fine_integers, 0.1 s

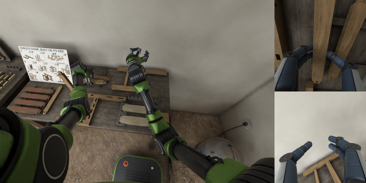R 735 73 1169, 95 -26 -16, -29 -92 -26, 43, tips 0 -31 145, 12 30 147, -12 30 147. L 699 499 851, 0 1 -100, 100 4 0, 27, tips 0 21 144, 12 -23 147, -12 -23 146. Base. Head 8 55. Camera 106 12 1630, 56 8 -82, 14 -99 0
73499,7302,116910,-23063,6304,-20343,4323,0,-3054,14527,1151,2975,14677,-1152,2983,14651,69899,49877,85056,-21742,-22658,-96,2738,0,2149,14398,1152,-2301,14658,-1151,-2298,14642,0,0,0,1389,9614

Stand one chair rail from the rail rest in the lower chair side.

73497,7305,116919,-23065,6304,-20341,4293,0,-3029,14523,1151,2965,14683,-1151,2993,14644,69853,49892,85332,-21890,-22515,-424,1276,0,-612,13126,1151,301,13657,-1152,304,13642,2,-11,-3,1387,9614
